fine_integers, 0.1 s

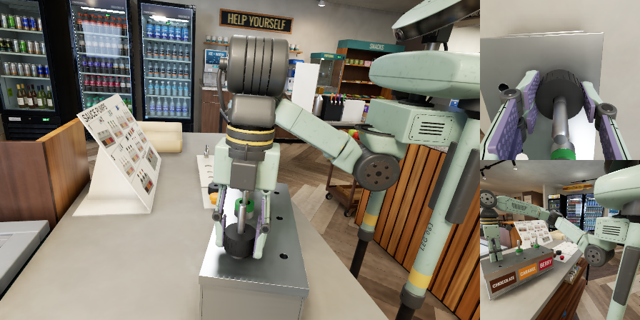R 590 347 152, 1 1 -100, 99 -13 0, 46. Base. Camera 608 688 397, -2 -94 -34, -100 -1 8
59011,34690,15192,-23551,-20711,-193,4572,0,0,0

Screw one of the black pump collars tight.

59108,34488,15092,-28093,-13900,83,3689,-3,2,0
